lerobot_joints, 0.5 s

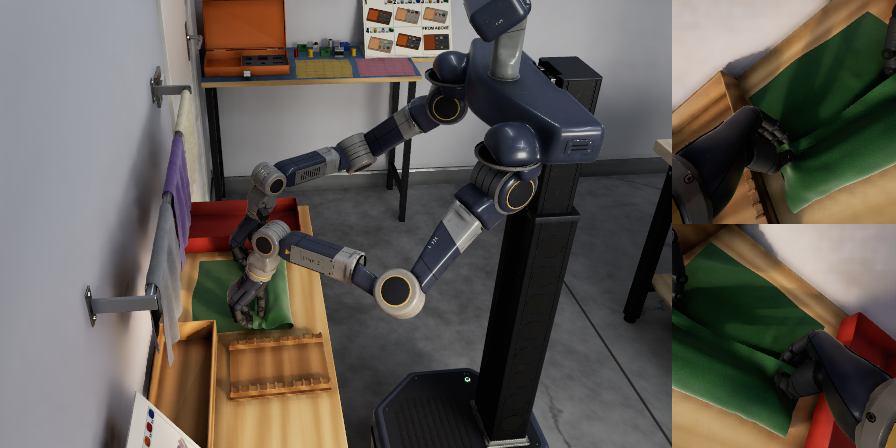R joints 21 53 -64 64 38 -74 37, 584 -100 24, -30 9 -95, 95 0 -31, 4, tips 15 38 124, 21 57 125, 4 57 125, -13 58 122, -28 61 110. L joints 19 53 -62 63 38 -75 36, 586 96 23, -31 -8 -95, -95 0 31, 5, tips 14 -38 124, 21 -56 125, 4 -58 125, -13 -57 122, -28 -60 110. Torso joints 594. Base. Camera 557 1322 1057, -11 -83 -54, -99 12 1
{"right_j1.pos": 20.6, "right_j2.pos": 52.8, "right_j3.pos": -63.7, "right_j4.pos": 63.9, "right_j5.pos": 38.4, "right_j6.pos": -74.3, "right_j7.pos": 36.6, "right_grip.pos": 4, "right_thumb_x.pos": 14.8, "right_thumb_y.pos": 37.9, "right_thumb_z.pos": 123.7, "right_index_x.pos": 20.8, "right_index_y.pos": 57.1, "right_index_z.pos": 125.3, "right_middle_x.pos": 3.8, "right_middle_y.pos": 57.2, "right_middle_z.pos": 124.6, "right_ring_x.pos": -12.8, "right_ring_y.pos": 58.2, "right_ring_z.pos": 121.9, "right_little_x.pos": -28.4, "right_little_y.pos": 61.5, "right_little_z.pos": 110.0, "left_j1.pos": 19.2, "left_j2.pos": 52.7, "left_j3.pos": -62.3, "left_j4.pos": 63.0, "left_j5.pos": 37.5, "left_j6.pos": -74.7, "left_j7.pos": 35.8, "left_grip.pos": 5, "left_thumb_x.pos": 14.3, "left_thumb_y.pos": -37.5, "left_thumb_z.pos": 124.0, "left_index_x.pos": 21.4, "left_index_y.pos": -56.5, "left_index_z.pos": 125.3, "left_middle_x.pos": 3.5, "left_middle_y.pos": -58.2, "left_middle_z.pos": 125.3, "left_ring_x.pos": -12.7, "left_ring_y.pos": -57.3, "left_ring_z.pos": 121.9, "left_little_x.pos": -28.2, "left_little_y.pos": -60.1, "left_little_z.pos": 109.5, "t1.pos": 593.6, "forward.pos": 0.0, "left.pos": 0.0, "turn_left.pos": 0.0}

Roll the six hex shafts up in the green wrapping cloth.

{"right_j1.pos": 23.6, "right_j2.pos": 52.1, "right_j3.pos": -63.9, "right_j4.pos": 70.8, "right_j5.pos": 35.3, "right_j6.pos": -74.2, "right_j7.pos": 38.5, "right_grip.pos": 15, "right_thumb_x.pos": 15.1, "right_thumb_y.pos": 31.8, "right_thumb_z.pos": 124.7, "right_index_x.pos": 20.8, "right_index_y.pos": 61.5, "right_index_z.pos": 125.4, "right_middle_x.pos": 3.8, "right_middle_y.pos": 61.6, "right_middle_z.pos": 125.5, "right_ring_x.pos": -12.8, "right_ring_y.pos": 62.2, "right_ring_z.pos": 121.1, "right_little_x.pos": -27.9, "right_little_y.pos": 63.4, "right_little_z.pos": 109.3, "left_j1.pos": 22.6, "left_j2.pos": 52.4, "left_j3.pos": -63.6, "left_j4.pos": 70.2, "left_j5.pos": 35.2, "left_j6.pos": -74.1, "left_j7.pos": 38.4, "left_grip.pos": 15, "left_thumb_x.pos": 14.6, "left_thumb_y.pos": -31.7, "left_thumb_z.pos": 124.3, "left_index_x.pos": 20.8, "left_index_y.pos": -61.2, "left_index_z.pos": 125.3, "left_middle_x.pos": 3.9, "left_middle_y.pos": -61.3, "left_middle_z.pos": 125.3, "left_ring_x.pos": -12.7, "left_ring_y.pos": -61.4, "left_ring_z.pos": 121.9, "left_little_x.pos": -27.5, "left_little_y.pos": -63.7, "left_little_z.pos": 108.8, "t1.pos": 594.3, "forward.pos": 0.0, "left.pos": 0.0, "turn_left.pos": 0.0}
